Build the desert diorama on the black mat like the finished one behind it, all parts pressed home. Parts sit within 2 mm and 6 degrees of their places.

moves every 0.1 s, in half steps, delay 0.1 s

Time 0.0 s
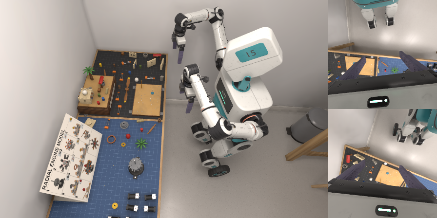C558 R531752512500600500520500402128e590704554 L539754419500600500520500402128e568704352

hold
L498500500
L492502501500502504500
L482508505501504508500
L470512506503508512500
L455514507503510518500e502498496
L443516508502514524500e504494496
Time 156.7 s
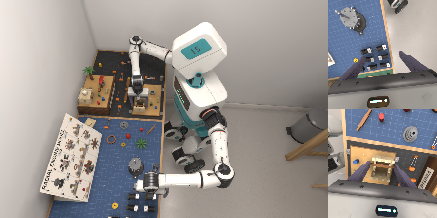C558 R469812449500600500400500504091e462741524 L494787300500600500599500488128e569722307

R502512502
R502508502
R502506502
hold
hold
R500500500500500500500
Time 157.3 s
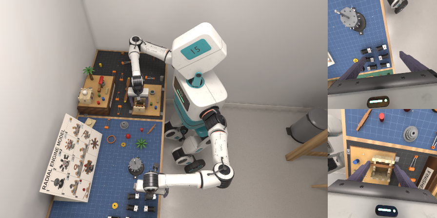C558 R469812449500600500400500504091e462741524 L494787300500600500599500488128e569722307

hold
hold
hold
R500500500500500500511
hold
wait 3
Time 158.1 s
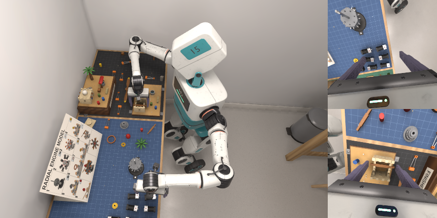C558 R469812449500600500400500504102e463741524 L494787300500600500599500488128e569722307

hold
R500492500
R502474500
R504460498500498500500
R509462489502490500500
R514474473502480500506
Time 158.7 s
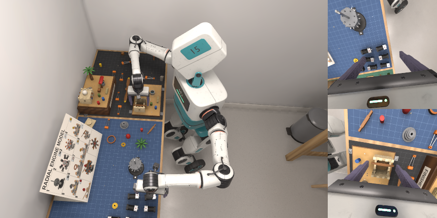C558 R470805449500600500400500502102e462737523 L494787300500600500599500488128e569722307

R523486457500470500500
R532496444500460500500
R537508432500450500500
R539518427500446500500
R541524425498446498500e488506411
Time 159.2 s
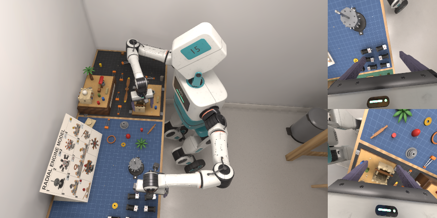C558 R478804435500600501406500466108e457737504 L494787300500600500599500488128e569722307

R541528427498446500500
R539530429498446500500
R537530434500450500500
R530526446500460500500
R523522459498472500500
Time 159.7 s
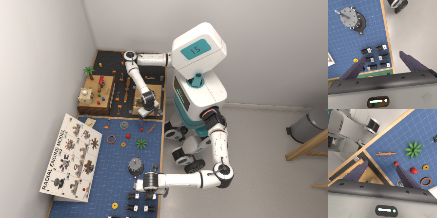C558 R488812416500600501433501426108e457741482 L494787300500600500599500488128e569722307

R516516473498482500500
R509508487498490500500
R502502494
hold
R498500500500500500500
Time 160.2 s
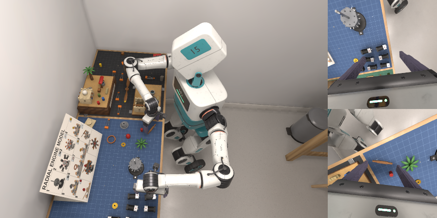C558 R491814411500600500442500418108e458742478 L494787300500600500599500488128e569722307

hold
hold
R500510500
R500520502
R500532502
R502538502
